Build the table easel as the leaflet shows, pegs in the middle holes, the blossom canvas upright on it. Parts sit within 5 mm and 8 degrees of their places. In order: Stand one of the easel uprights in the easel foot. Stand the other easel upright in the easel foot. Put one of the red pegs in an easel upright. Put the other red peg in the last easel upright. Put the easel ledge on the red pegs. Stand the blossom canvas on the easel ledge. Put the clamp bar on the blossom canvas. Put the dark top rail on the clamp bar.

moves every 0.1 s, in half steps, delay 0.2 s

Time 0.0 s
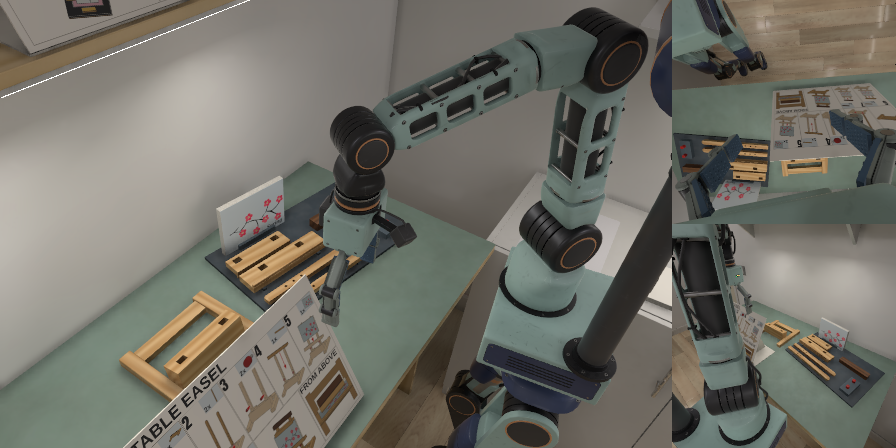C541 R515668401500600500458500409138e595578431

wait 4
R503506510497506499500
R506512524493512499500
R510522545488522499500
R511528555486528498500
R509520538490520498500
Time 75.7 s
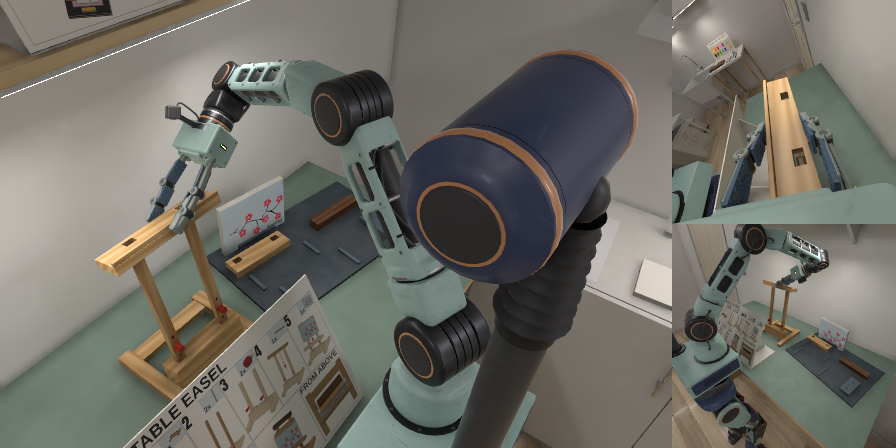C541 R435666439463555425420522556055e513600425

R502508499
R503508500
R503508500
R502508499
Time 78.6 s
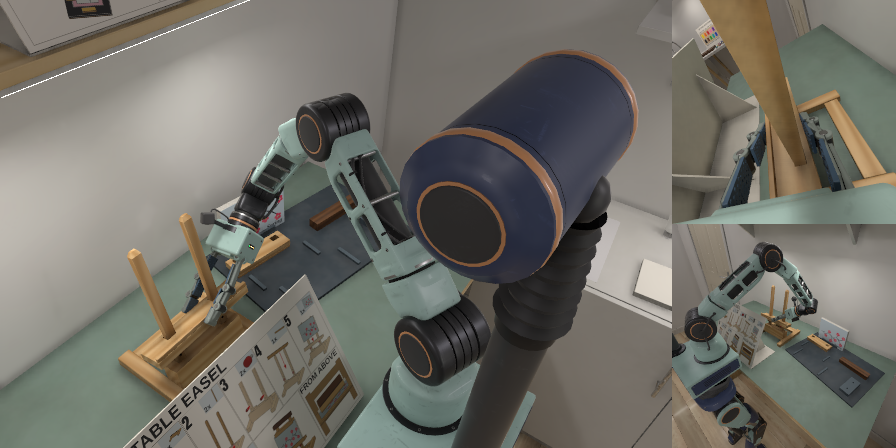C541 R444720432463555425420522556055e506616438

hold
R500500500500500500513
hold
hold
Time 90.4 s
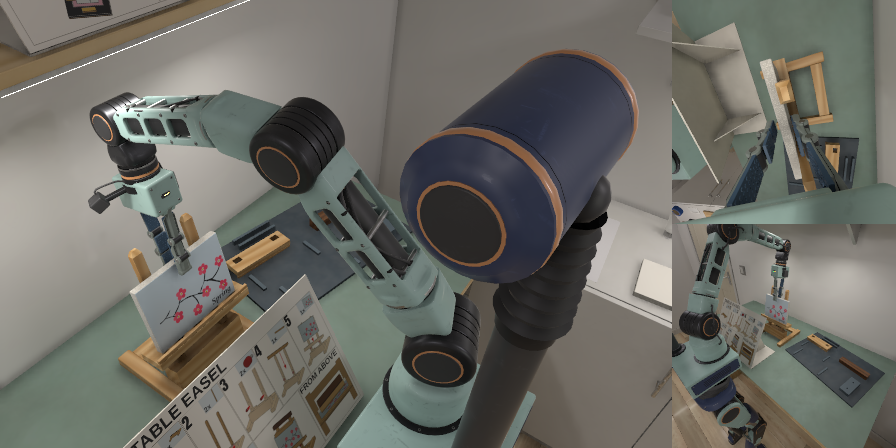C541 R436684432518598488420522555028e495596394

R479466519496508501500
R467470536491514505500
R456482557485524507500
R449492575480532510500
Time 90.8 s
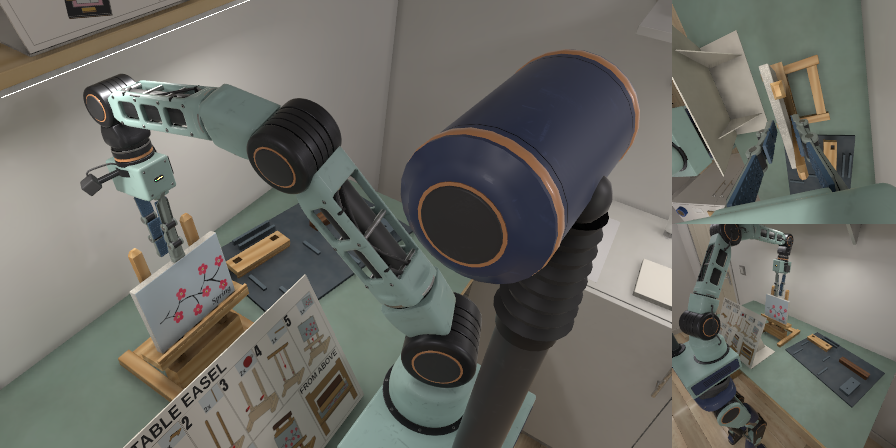C541 R433678435517597485422523558028e494598396

R459506590480536513500
R478514598481536515500
R508522598485530514500
R536530594490520513535
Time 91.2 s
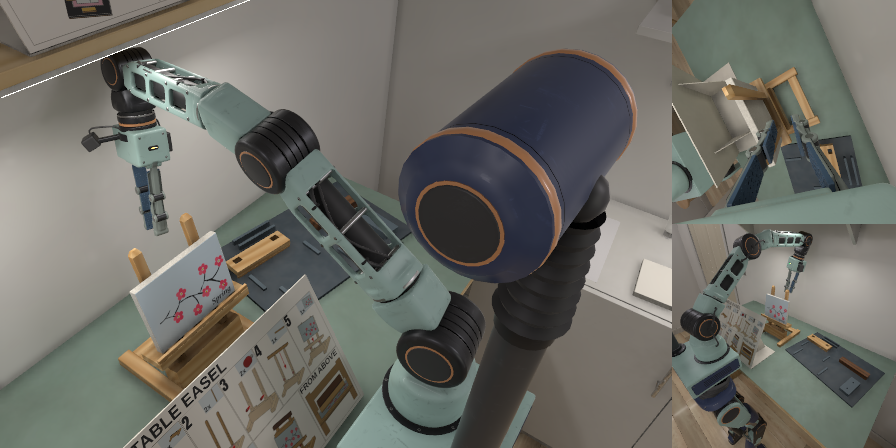C541 R424677452504595469435526572028e487611412

R561538584495510514500
R576546578501500514500
R578554571505492513500
R574564569505486513500
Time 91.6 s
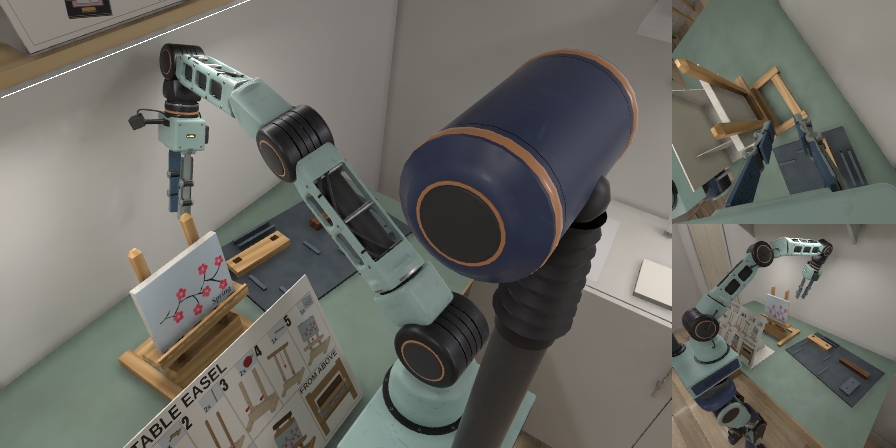C541 R433684471491593463442525577042e492616426

R565574566501486517500
R559582566499486521500
R552590563495490526500
R546592558492494529500
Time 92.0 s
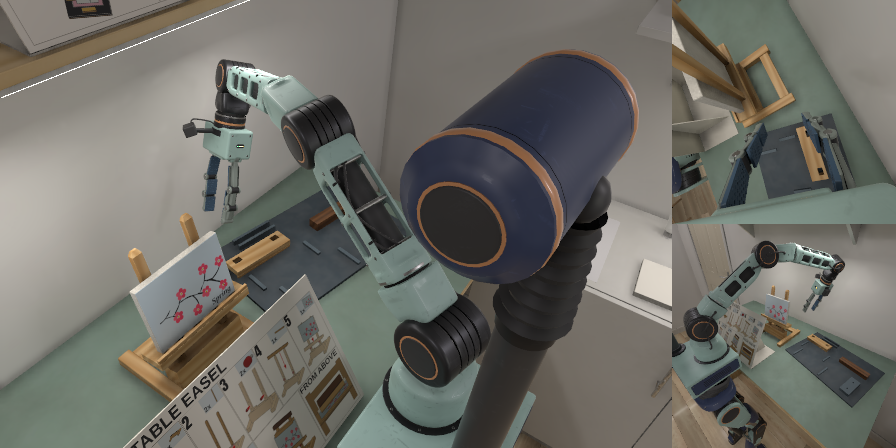C541 R448699485483591463432516572063e501616433

R544596557488498530500
R545596554485500532500
R543584545483504531500
R538570536484506525500
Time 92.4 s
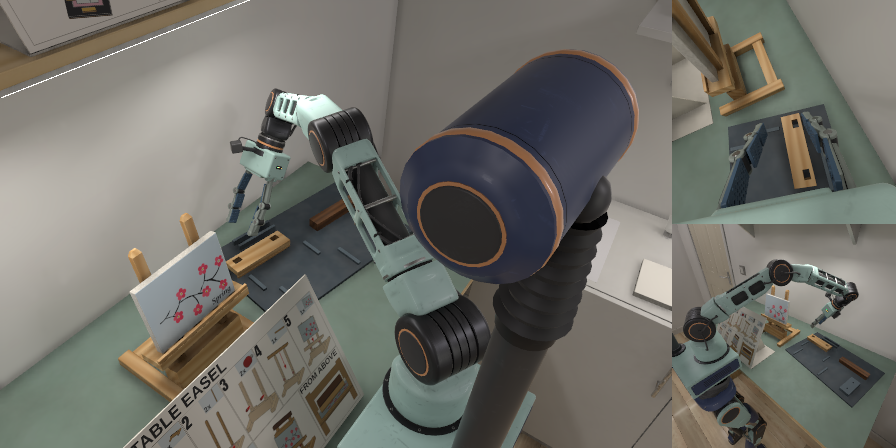C541 R459719498465583455427506568063e510628449

R527550525489504519500
R518534516494502512500
R508516507
hold
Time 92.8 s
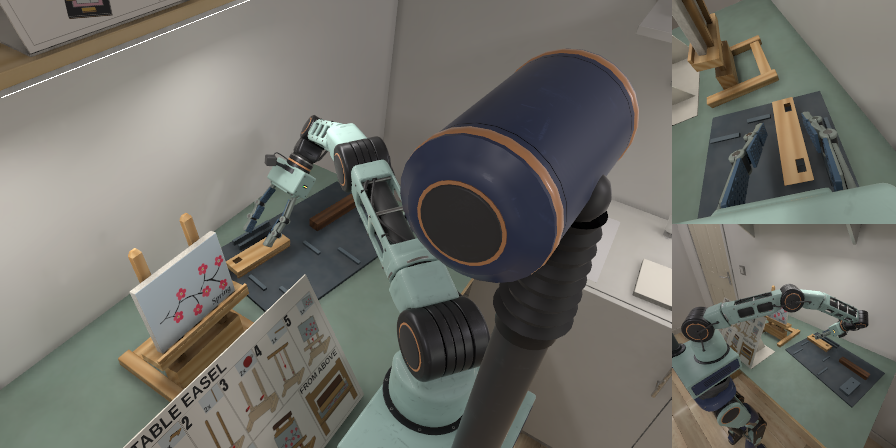C541 R467733505450570448428500569063e522651462

R498500501
hold
hold
hold
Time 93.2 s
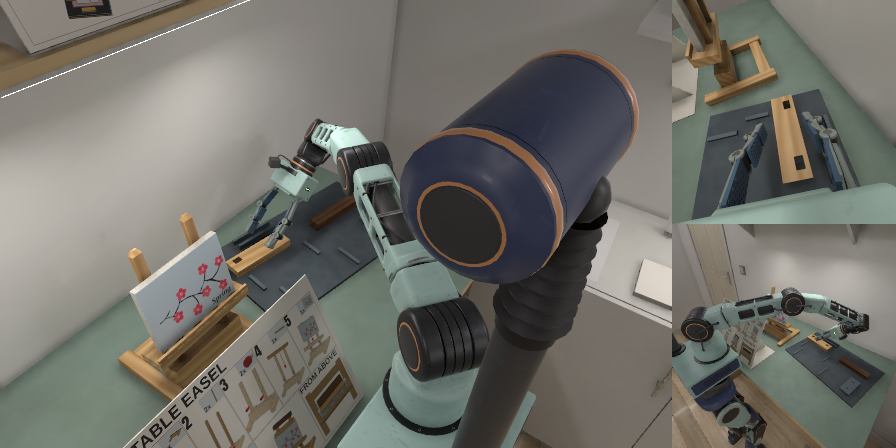C541 R467734505450570449428500570063e522652462

R500506500
R500516500
R501528502
R500534503
R498538501
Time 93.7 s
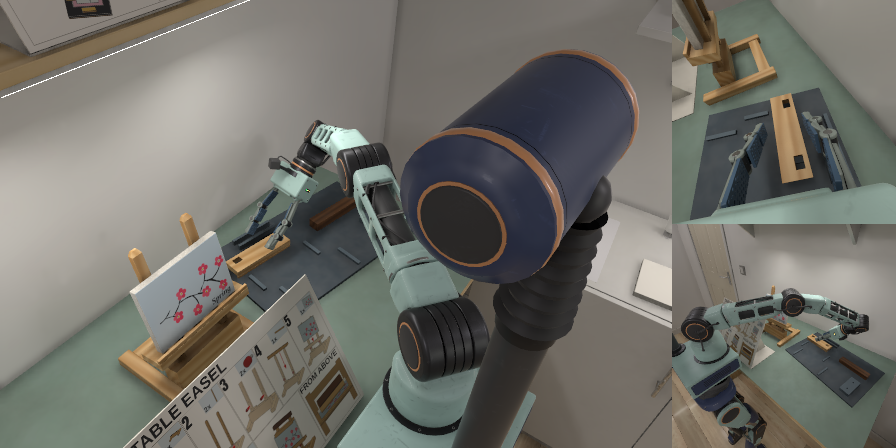C541 R467736505450570449428500570063e522653462

R498536501
R500528500
R500518500
R500508500
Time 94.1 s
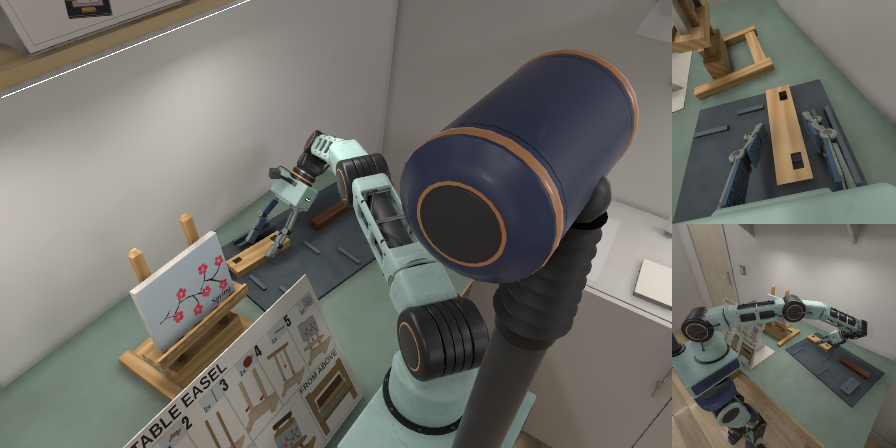C541 R467743505450570449428500570063e522660463

hold
R500500500498502501460
R500500500498500501460
R500500500500500500460
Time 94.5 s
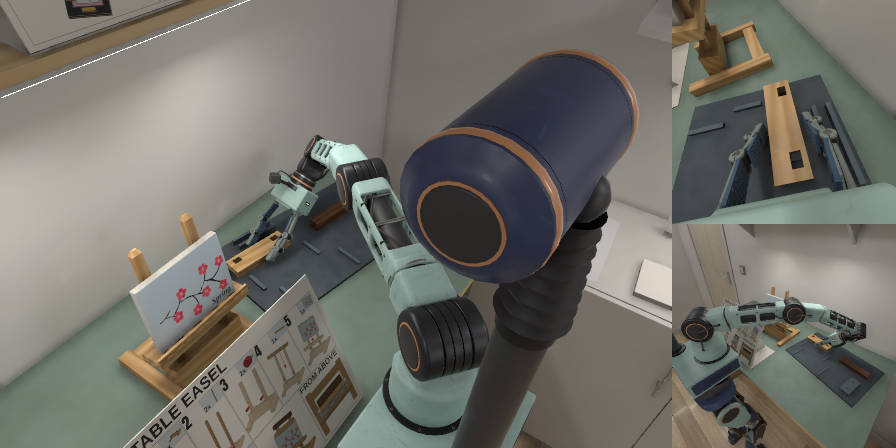C541 R467746505450570449428500570063e522662463

R500500500500500500460
R500500500500500500490
R500500500500500500490
R500500500500500500490
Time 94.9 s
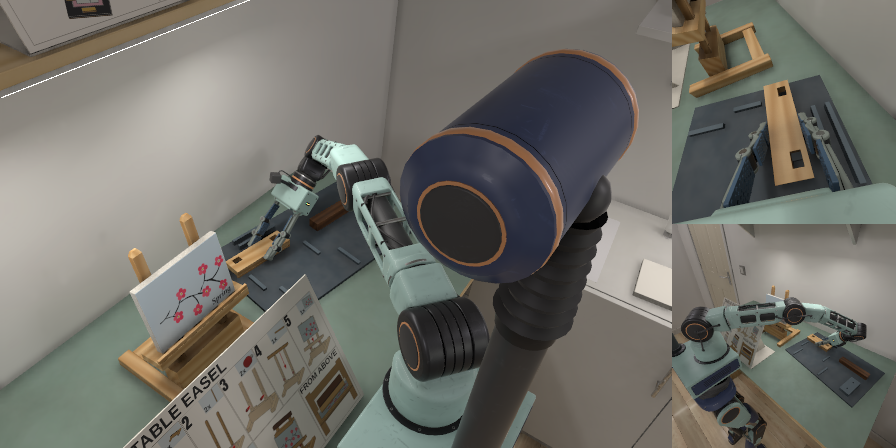C541 R467746505449569448429500570049e522662463

hold
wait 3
R500494500
R500486500
R499472498
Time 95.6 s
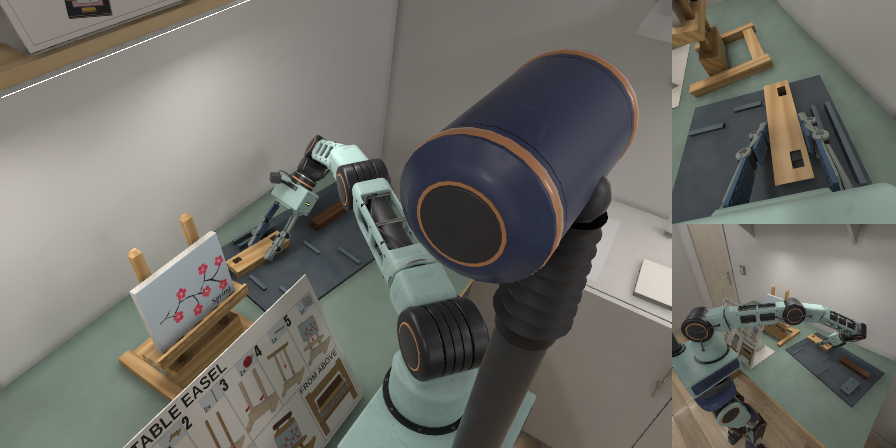C541 R467746505450569448429500570049e522662463

R498458497501498502500
R492438493501496504500
R489420489499492506500
R484404482499490508500
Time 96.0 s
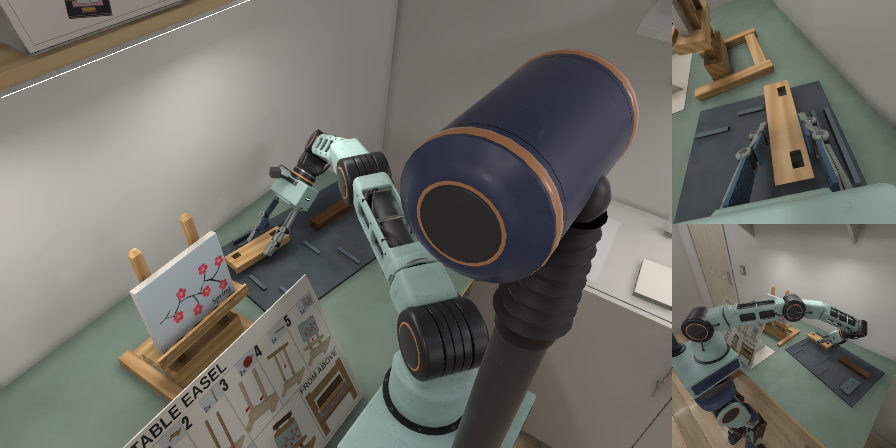C541 R466740505449569449428499570049e522657463

R482394476499488511500
R483388472497486512500
R490386467496486511500
R496388460495488509500
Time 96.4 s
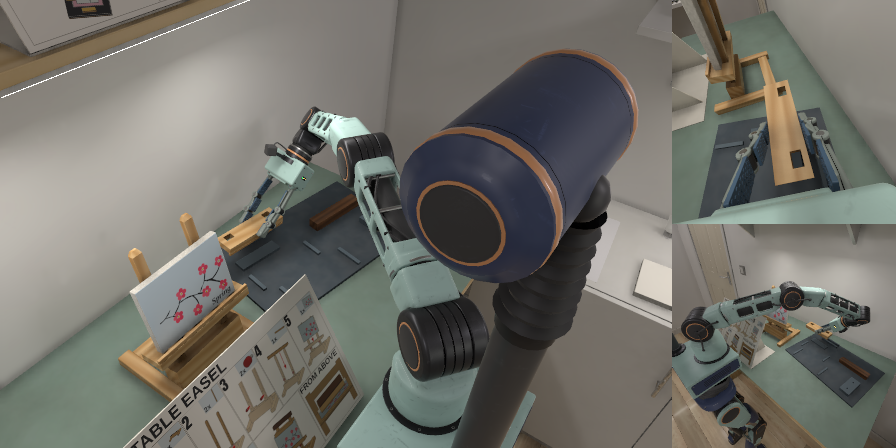C541 R463721502449566445424495565049e522644460

R503390452495488507500e499430470
R514398443492488503500
R521406436490490497500
R525414425488494491500
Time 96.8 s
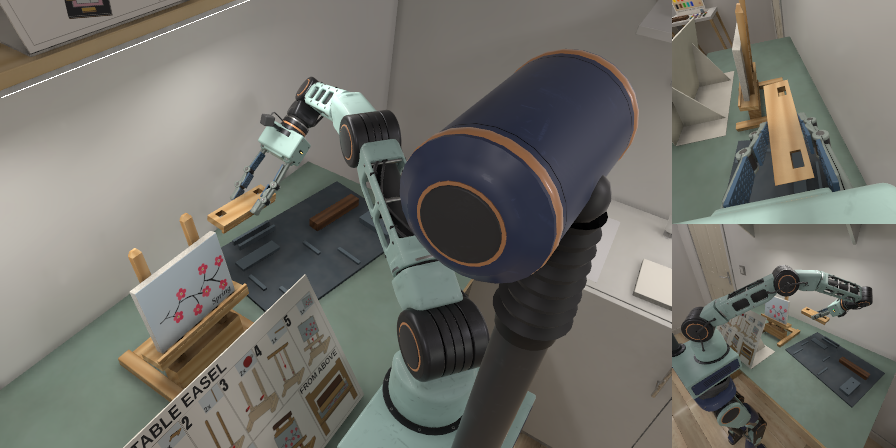C541 R462696493450561439419491558049e522630455

R522422414487496487500
R513432406486498483500
R502440402487498477500
R485444403492500476500
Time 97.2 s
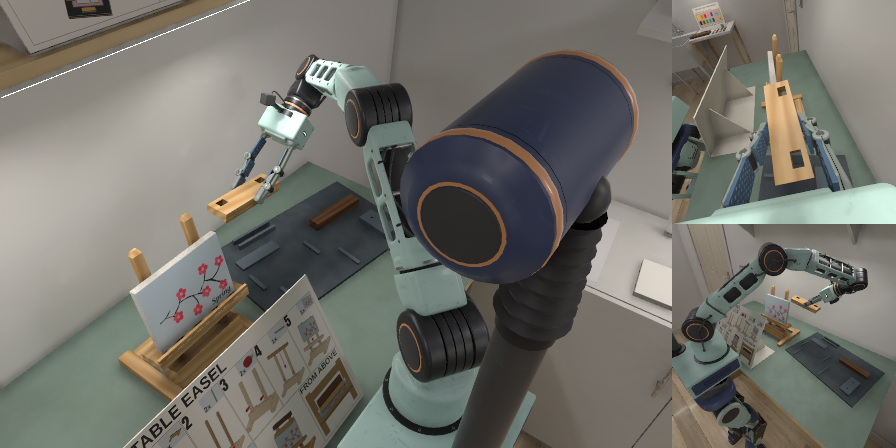C541 R467676475456559432416501555049e524608440

R469448405496500475500
R465454416500500477500
R465460429504500482500
R475472451504500489500
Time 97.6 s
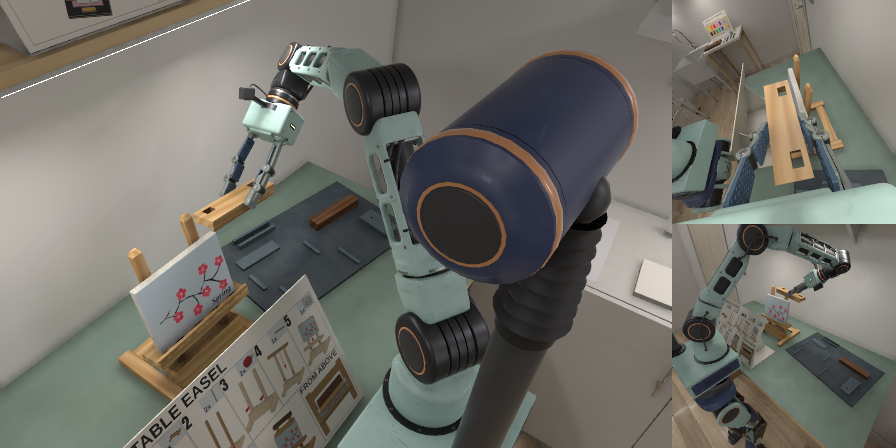C541 R463665457465562430418516555049e523598429

R484480470505500493500
R492490486
hold
hold
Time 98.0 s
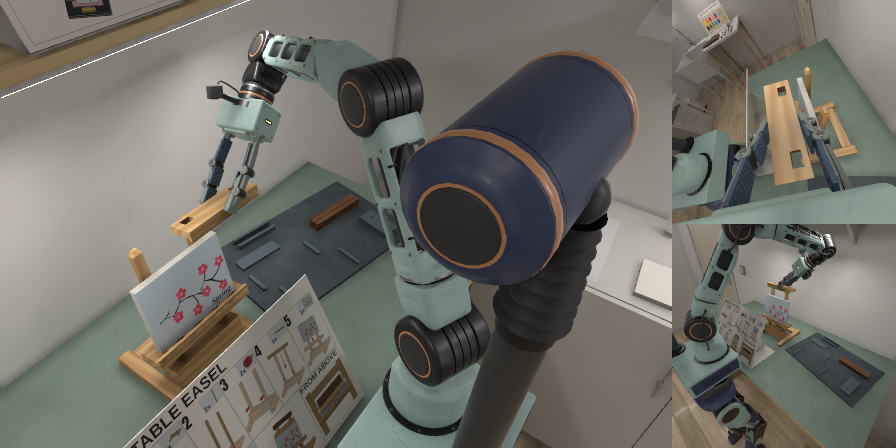C541 R458658445472567432420522555049e522592419

hold
hold
R490502497
R478504494
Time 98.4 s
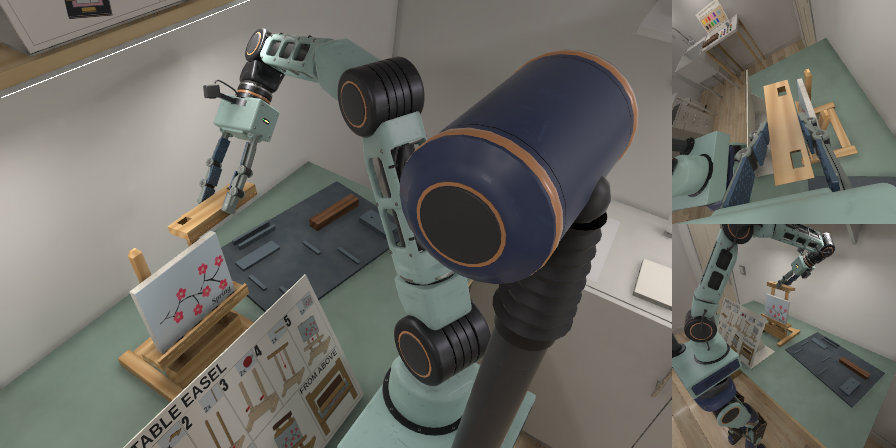C541 R457658445472568432420522555049e522592418

R461508492
R449510489
R439510487
R436512486
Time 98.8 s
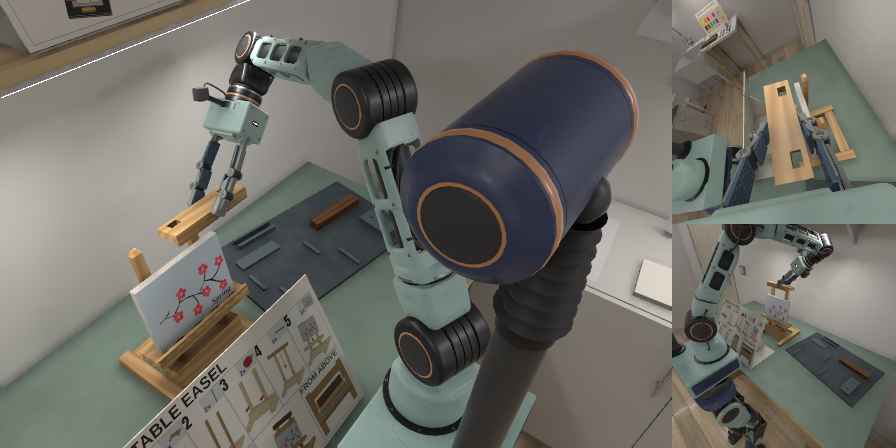C541 R451659443472568432420522555049e519593419

R437512488
R445514488
R460516488
R477516493
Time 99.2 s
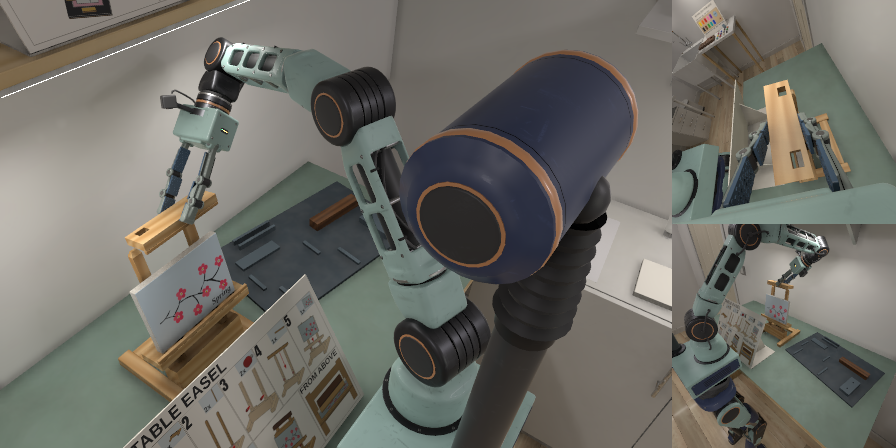C541 R436663440472568432420523555049e511598421

R490512497
R499508498
hold
hold
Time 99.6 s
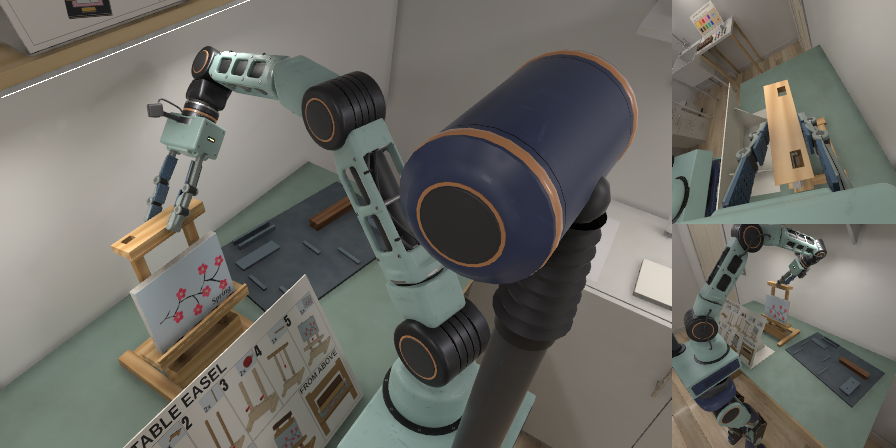C541 R433666439472568432420522555049e510599422

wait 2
R500500500
R500504500
R502506499
R502508499
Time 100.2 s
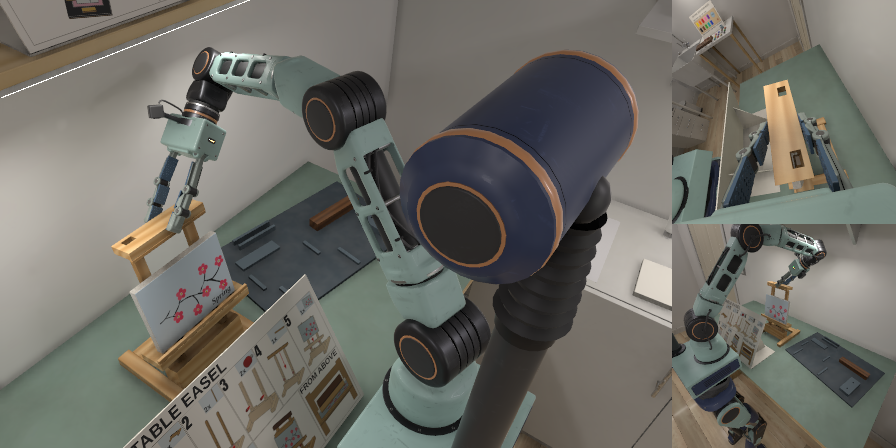C541 R433666439472568432420522555049e510599422

R502510499
R502510499499500498500
R502510499
R502510499
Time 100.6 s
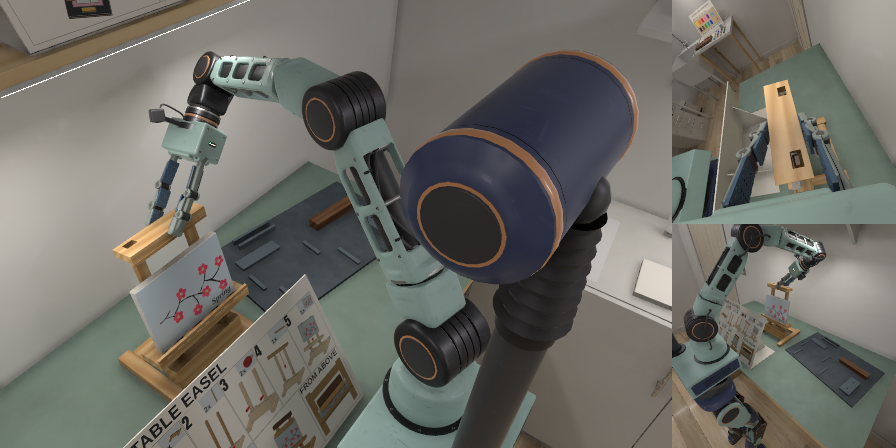C541 R434668439472568432420522555049e510599422

R503510498
R503510498
R503510500
R503510500
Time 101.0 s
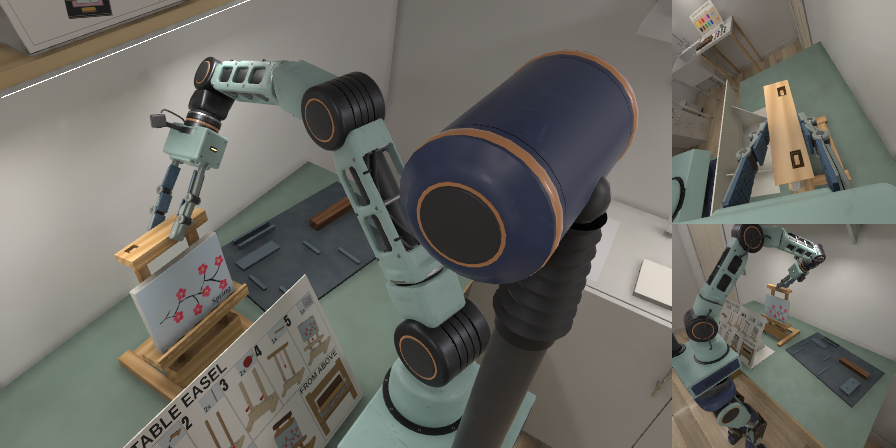C541 R434670439472567432420523555049e509600422

R502510499
R502510499
R502510499
R503510498
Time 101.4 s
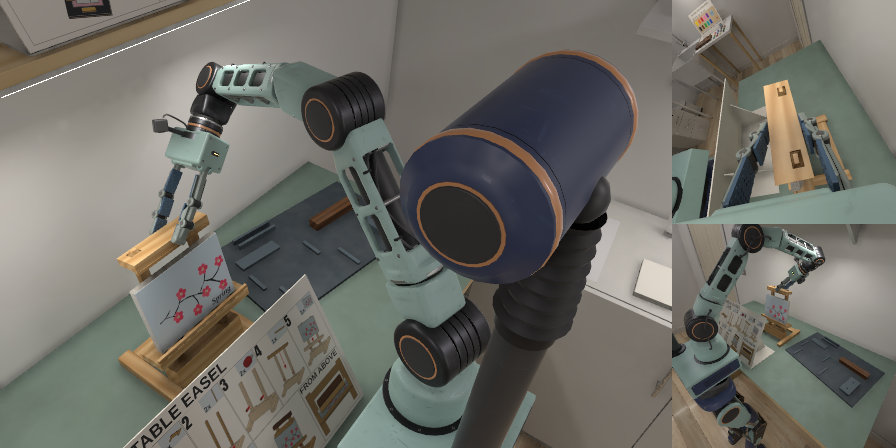C541 R434672438472567432420523555049e509600422

R503510498
R502510499
R502510499
R502510499
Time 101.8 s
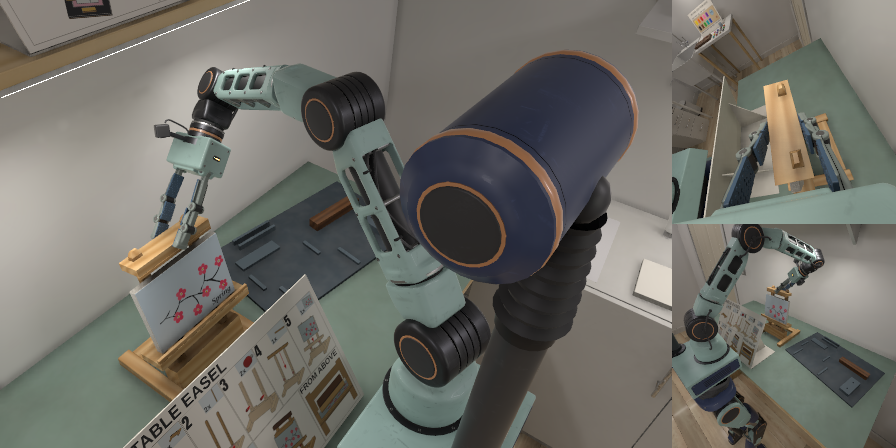C541 R435675438472567432420523555049e509600422

R502510499
R502510499
R502510499
R502510499
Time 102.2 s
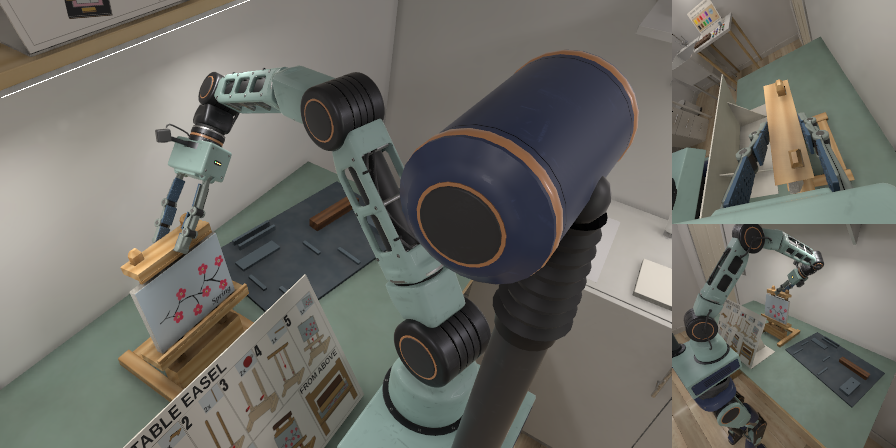C541 R435677438472567432420523555049e509600423

R502510499
R503510498
R503512498
R502510499
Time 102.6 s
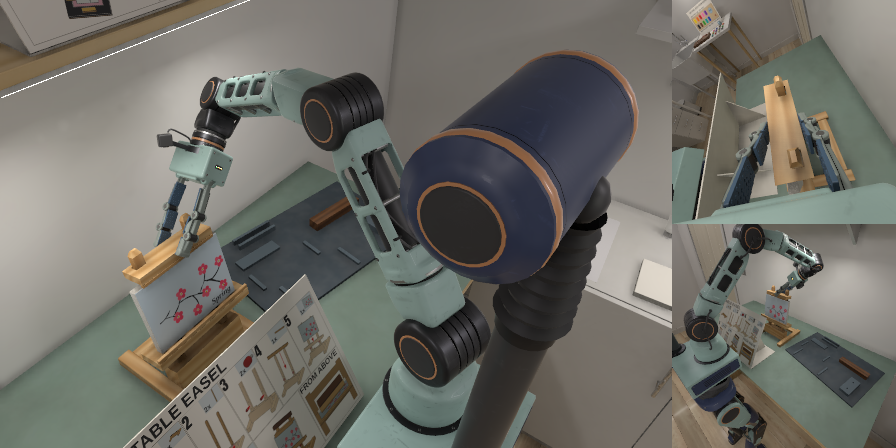C541 R436679437472567432420523555049e509600423

R502508499
R502506499
R503504500
R500504500
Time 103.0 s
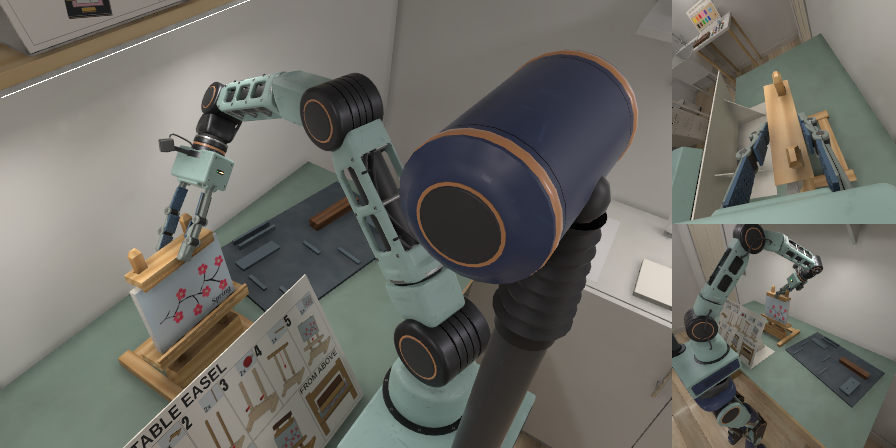C541 R436681437472567432420523555049e509600423

hold
R500500500
hold
hold
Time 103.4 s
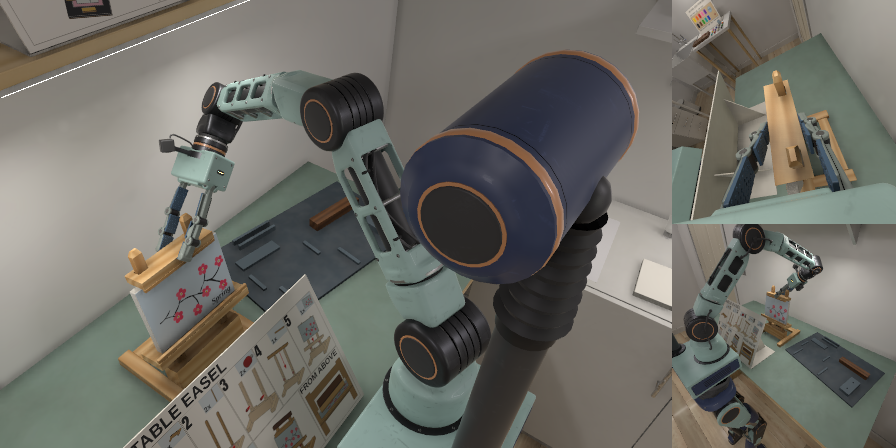C541 R436681437472567432420523555049e509600423

hold
hold
hold
R500500500500500500513
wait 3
